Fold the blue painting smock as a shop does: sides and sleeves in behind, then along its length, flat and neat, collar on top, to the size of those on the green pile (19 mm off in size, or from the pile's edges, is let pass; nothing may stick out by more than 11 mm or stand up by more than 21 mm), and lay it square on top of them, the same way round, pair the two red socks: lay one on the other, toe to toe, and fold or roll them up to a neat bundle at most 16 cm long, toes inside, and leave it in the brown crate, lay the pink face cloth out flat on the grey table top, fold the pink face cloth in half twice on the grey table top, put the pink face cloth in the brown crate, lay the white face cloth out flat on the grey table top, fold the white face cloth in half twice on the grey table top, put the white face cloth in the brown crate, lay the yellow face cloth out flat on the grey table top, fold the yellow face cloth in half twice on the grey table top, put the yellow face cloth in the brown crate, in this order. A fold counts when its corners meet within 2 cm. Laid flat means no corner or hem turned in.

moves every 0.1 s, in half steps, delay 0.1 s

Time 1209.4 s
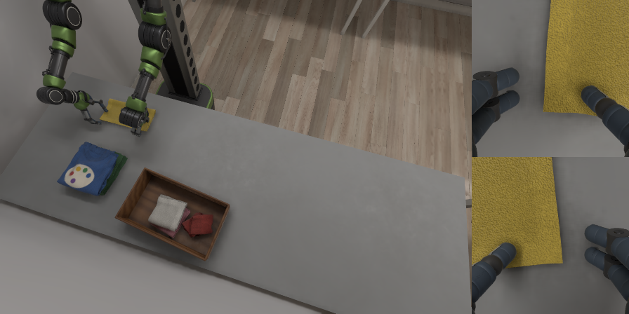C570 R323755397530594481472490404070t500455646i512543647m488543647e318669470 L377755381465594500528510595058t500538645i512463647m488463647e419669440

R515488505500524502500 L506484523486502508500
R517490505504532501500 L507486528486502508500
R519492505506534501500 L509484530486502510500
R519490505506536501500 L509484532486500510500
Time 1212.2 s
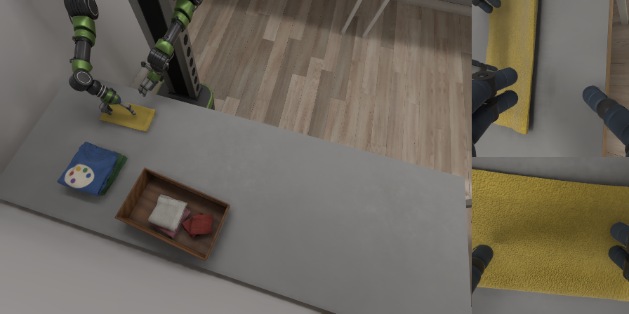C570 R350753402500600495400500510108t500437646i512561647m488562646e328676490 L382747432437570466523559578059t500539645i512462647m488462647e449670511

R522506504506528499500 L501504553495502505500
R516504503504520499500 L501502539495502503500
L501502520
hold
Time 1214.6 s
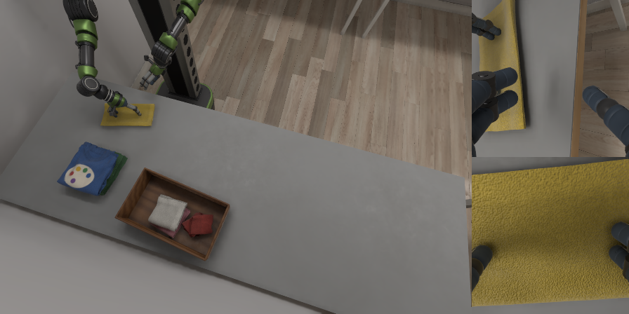C570 R354759403500600499400499498108t500437645i512562646m488562647e329674485 L382748442435567464522562575059t500539645i512462647m488462647e457666515

R501502506502472500500t500500501m500499500
R501502506500470500500
R503502509500468500500
R502502511500468498500i500499501
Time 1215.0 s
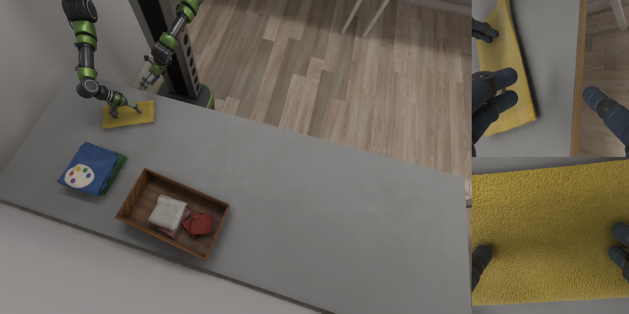C570 R355759404500600499402499481108t500437646i512563646m488562647e329673482 L382748442435567464522562575059t500539645i512462647m488462647e457666515

R502502511500468500500t500501500
R500504510500468500500
R502504511502468500500i500498500
R502502511502468500500
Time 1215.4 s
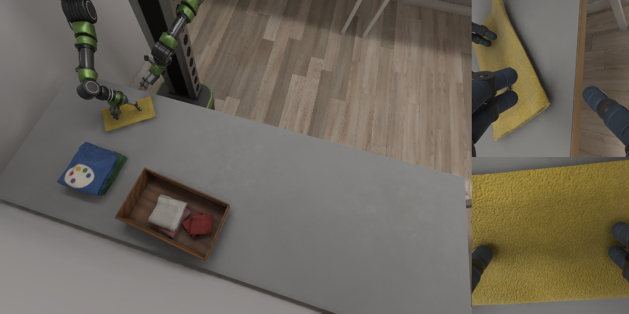C570 R355759405500600499408499460108t500437646i512563647m488562647e330673479 L382748442435567464522562575059t500539645i512462647m488462647e457666515

R502502511502468500500
R504504513500468500500
R504502515500468500500
R505502517500468500500
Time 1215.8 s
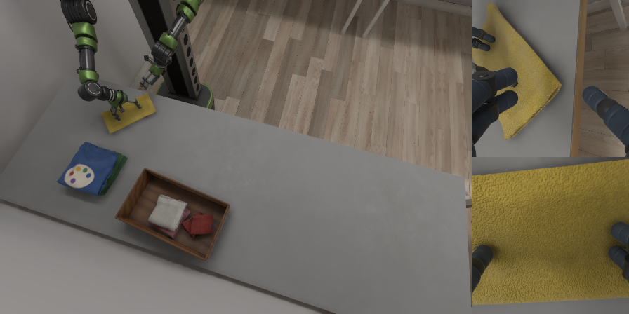C570 R355759406500600499416499446107t500437646i512562647m488562647e331672477 L382748442435567465522562575059t500539645i512462647m488462647e457666515

R503502517502468500500t500499500
R503504517502468500500
R503504517502468500500m500500499
R505502517500468500500
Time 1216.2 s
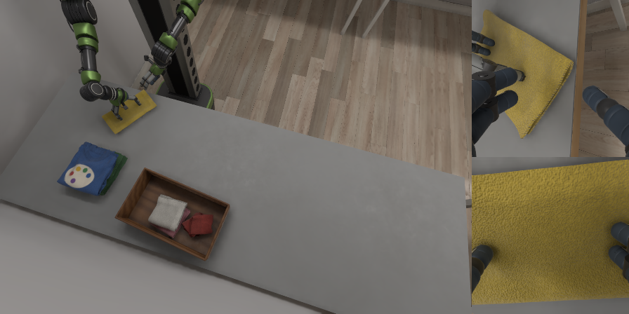C570 R356759409500600499430499429108t500437646i512562646m488562647e332672476 L382748442435567464522562575059t500539645i512462647m488462647e457666515

R505502519500468500500
R504502521500466500500
R504504523502466500500m500500501
R506504523502468500500
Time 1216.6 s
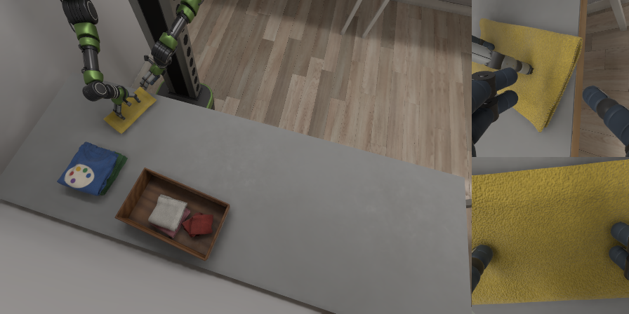C570 R357759412500600499445499416108t500437646i512562646m488562646e333672477 L382748442435567465522562575059t500539645i512462647m488462647e457666515

R506502523502468500500
R504502523500468500500
R504504523500474500500
R504504521500482500500m500499500
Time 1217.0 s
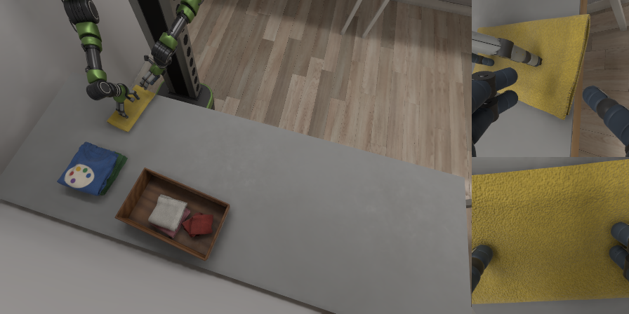C570 R358759415500600499460499409108t500437646i512562646m488563647e333672477 L382748442435567465522562575059t500539645i512462647m488462647e457666515

R504502521502488500500
R504502521502490500500i500498501m500498500
R504504521500490500500
R505504519500492500500
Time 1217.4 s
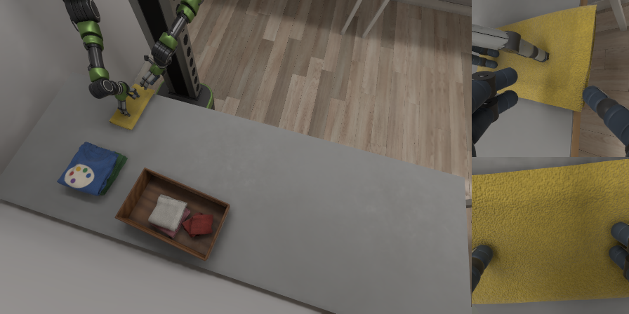C570 R359759418500600500467500406108t500437646i512562647m488562646e334672479 L382748442435567465522562575059t500539645i512462647m488462647e457666515

R504504515500494500500
hold
hold
R499502506m500499501
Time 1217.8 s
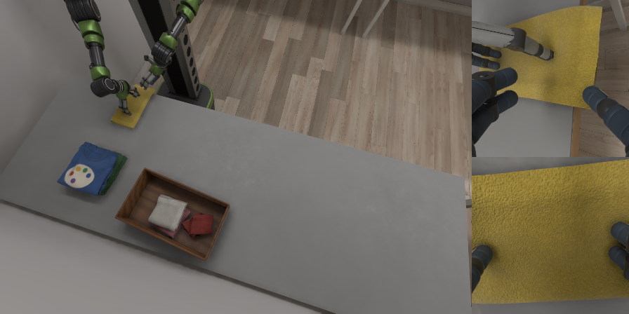C570 R359759419500600499470499405108t500437646i512562647m488562647e334673481 L382748442435567465522562575059t500539645i512462647m488462647e457666515

Ri500498500
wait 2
R499498504500500502500
R499492504496500501500
R499486504493498503500m500499500
R500482502491498503500
R500484502i500501500m500500499
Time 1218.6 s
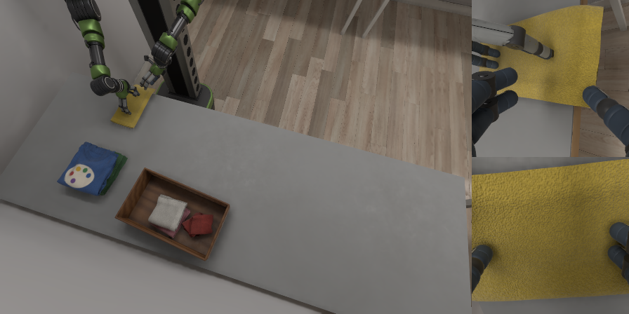C570 R359758419499600497470497405107t500437646i512561647m488561647e333674483 L382748442434567465522562575059t500539645i512462647m488462647e457666516

hold
Rm500501500
Rm500501500
hold
Rt500501500i500499500m500498500
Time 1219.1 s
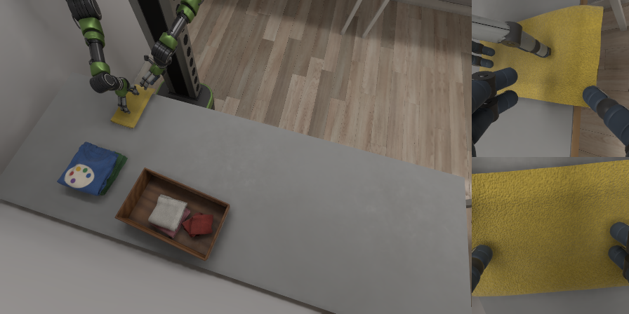C570 R359756419499600495471495405108t500437646i512561647m488562647e333674485 L382748442435567465522562575059t500539645i512462647m488462647e457666516

R495496505495500495500t500510500i500490500m500490500
R488492512486496485500t500512500i500489500m500488500
R483488517481494479500t500512500i500489500m500488500
R480486519478494476500t500511500i500489500m500488500
R480484521478494476500t500512500i500488500m500488500
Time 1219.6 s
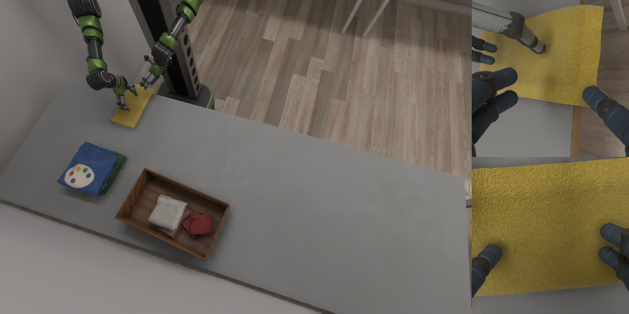C570 R357755421508599487472490404084t500449646i512550647m488550647e330676494 L382748442434567465522562575059t500539645i512462647m488462647e457666516

R482484521478494476500t500506500i500494500m500495500
R482486519477494478500t500508500i500494500m500494500
R483486517477494478500t500504500i500496500m500496500
R483486517478494476500t500508499i500494499m500493499
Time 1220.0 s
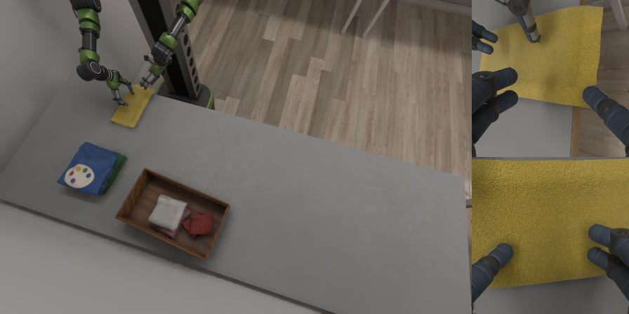C570 R355752424521595476473482405068t500457646i512542647m488542647e327677504 L382748442434567465522562575059t500539645i512462647m488462647e457666516

R480486519478494476500t500501500i500499500m500499500
R482488519478494476500i500499500m500499500
R482488519477494478500t500498500m500501500
R491490527478494484500
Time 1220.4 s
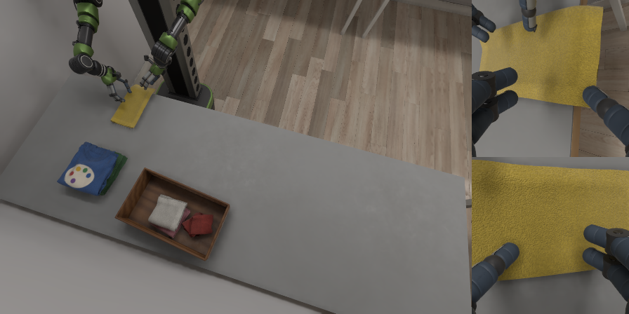C570 R352750426536586465474473407059t500462645i512539647m488538646e327677514 L382748442434567465522562575059t500539645i512462647m488462647e457666515

R501494541479496494500
R512498551479498503500
R517500556479500506500
R517498556479502506500
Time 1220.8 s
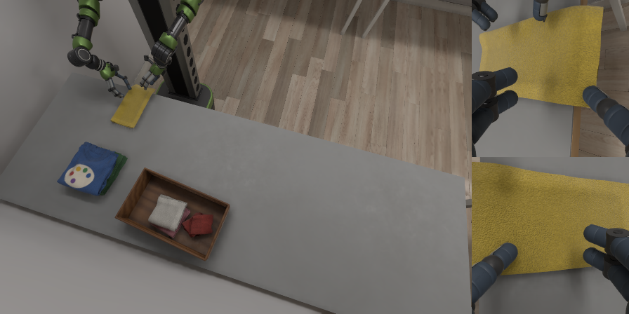C570 R351748432542579455474463411060t500461645i512538647m488538646e327676525 L381748442435567465522562575059t500539645i512462647m488462647e457666515

R517498556479500506500
R514502549481500505500 L498502502
R511506541483500505500 L497506504
R510508534483500503500 L495510505
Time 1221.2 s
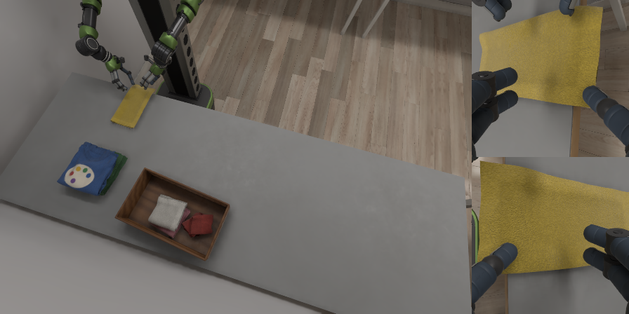C570 R354748442539574445476451416060t500461645i512538647m488538646e326672540 L381748442434567464522562575059t500539645i512462647m488462647e457666515

R510508534485500504500 L495510505
R510508534485500504500 L495510507
R510508534485500504500 L497510508
R507514528487500504500 L497516508
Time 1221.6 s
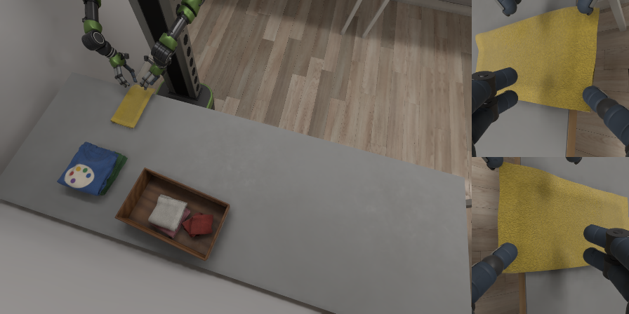C570 R356749448537569438477442422060t500461645i512538647m488538646e322669548 L381750443435567464522562575059t500539645i512462647m488462647e458666514

R504520521 L498522510498500502500
R502526514496500501500 L498526510
R502528511496500501500 L498526510496500501500
R503530509 L498526510
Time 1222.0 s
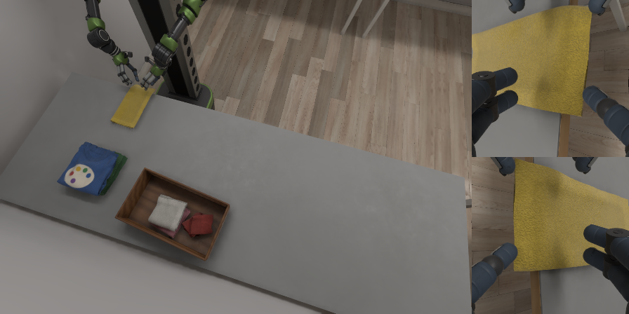C570 R357753452536566434478437425060t500461645i512538647m488538646e318667551 L380754445434566464522563575059t500539645i512462647m488462647e460666512

R505528509496500501500 L498526510496500501500
R503524507491500503500 L499522508491500503500
R501518504483500505500 L499518504483500505500
R500514500474500508500 L500514500474500508500
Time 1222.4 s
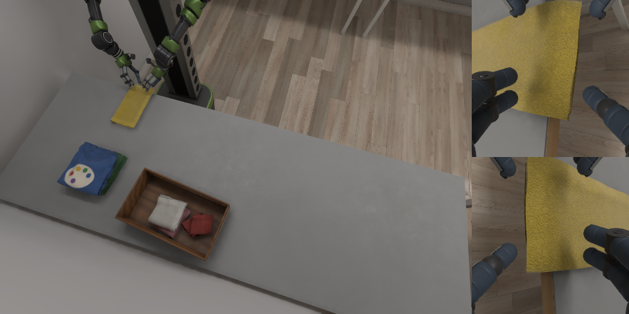C570 R358758453536564432479435427060t500461645i512538647m488538646e316667551 L380758446434564462521565573059t500539645i512462647m488462647e461666511

R498514498472500509500 L500514498472500509500
R498512498472500509500 L500512498470500509500
R498512498472500509500 L498512498472500507500
R498512498472500509500 L499510496472500507500
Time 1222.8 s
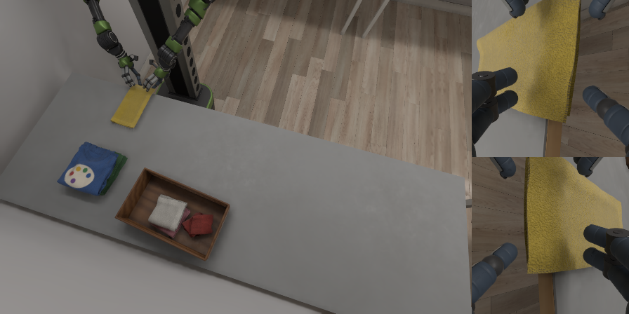C570 R357760453533554422483423439060t500461645i512538647m488538646e310666550 L379760446431554452518577561059t500539645i512462647m488462647e467666508

R497510495470500507500 L499510494472500509500
R497508493470500507500 L499510494470500509500
R497508491472500509500 L499508494470500509500
R499508492474500508500 L499508494472500507500
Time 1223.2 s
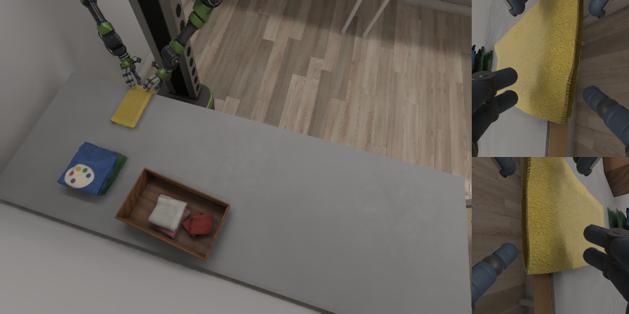C570 R357762452530541414487412454060t500461645i512538647m488538646e302666546 L379762445428541444514588546059t500539645i512462647m488462647e472666501

R499508492477500506500 L499508494476500508500
R499506494479500504500 L497506495481500507500
R498502498485500504500 L496502497487500506500
hold
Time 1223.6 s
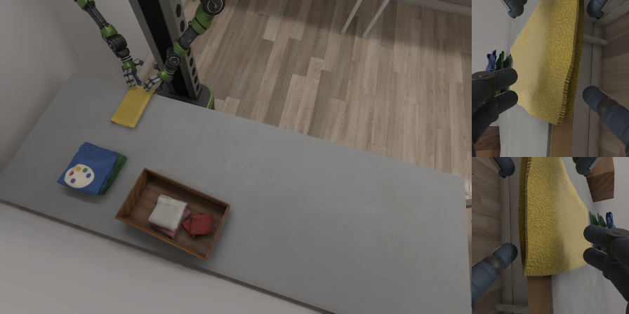C570 R357763450529528408491405469060t500461645i512538647m488538646e298668538 L379763444426527438510595531059t500539645i512462647m488462647e473667490

hold
R500500500
hold
hold
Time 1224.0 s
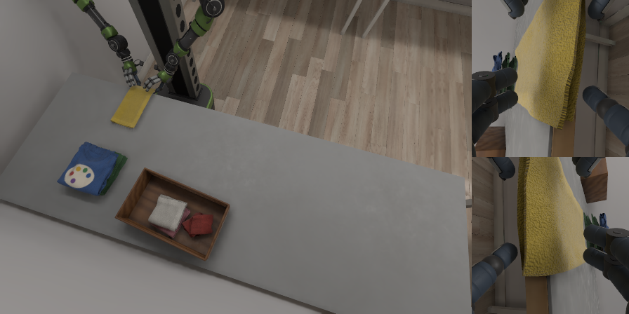C570 R357763450529526408491405471060t500461645i512538647m488538646e297668537 L378763444426526438509595529059t500539645i512462647m488462647e473667490

hold
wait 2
R498502500 L502502500
hold
hold
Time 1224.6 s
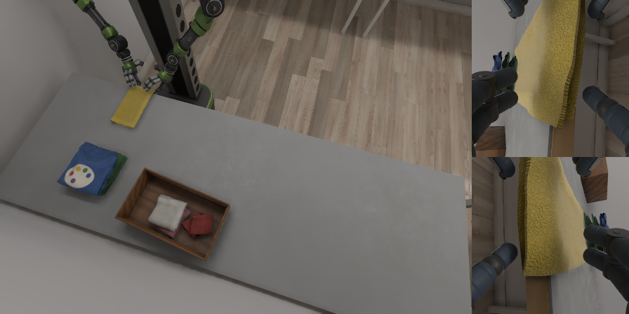C570 R357763450529526408492405471060t500461645i512538647m488538646e298668537 L379763443426526438509595529059t500539645i512462647m488462647e473667490

hold
R500498500t500505500i500495500m500495500 L500498500t500495500i500505500m500505500
R502496500
Rt500505500i500495500 L500496500t500495500i500505500m500505500
R500496502t500505500i500495500m500495500 L500496500t500495500i500505500m500505500
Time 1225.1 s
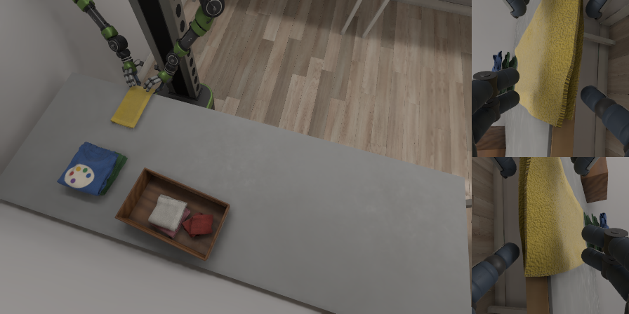C570 R357763450529526408492405471054t500464645i512535647m488535646e297668537 L379763443426526438509595529054t500536645i512465647m488465647e473667490

Rt500505500i500495500m500495500 L500496500t500495500i500505500m500505500
R500496502t500505500i500495500 Lt500495500i500505500m500505500
Rt500505500i500495500m500496500 L500496500t500495500i500505500m500505500
R502496502t500505500i500495500m500496500 Lt500495500i500506500m500506500
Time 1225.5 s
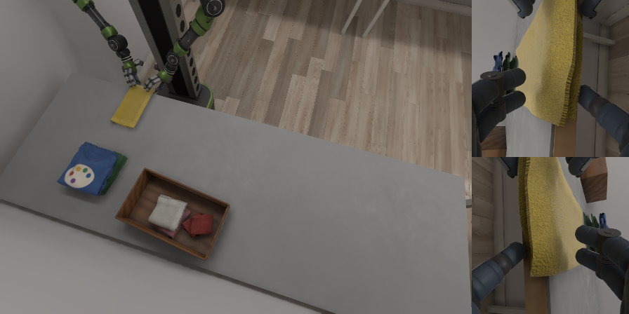C570 R357762450529526408492405471044t500469645i512530647m488530646e297668537 L379762443426526438509595529043t500530645i512470647m488470647e473667490

Rt500505500i500495500m500496500 L500496502t500495500i500506500m500506500
Rt500505500i500495500m500496500 Lt500495500i500506500m500506500
R500496500t500505500i500495500m500496500 L502496502t500495500i500506500m500506500
Rt500505500i500495500m500496500 Lt500495500i500506500m500506500
